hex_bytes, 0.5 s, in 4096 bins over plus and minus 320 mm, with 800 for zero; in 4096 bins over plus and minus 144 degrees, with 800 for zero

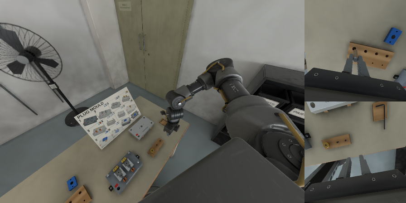R 119 622 348, 0 100 0, 62 0 79, 25. L -490 674 -57, 0 100 0, 63 0 78, 15. Base. Camera 770, 0 69 72, 100 0 0

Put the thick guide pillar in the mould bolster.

800800800800800800C5D6B9A7077B800800800FFF800800800
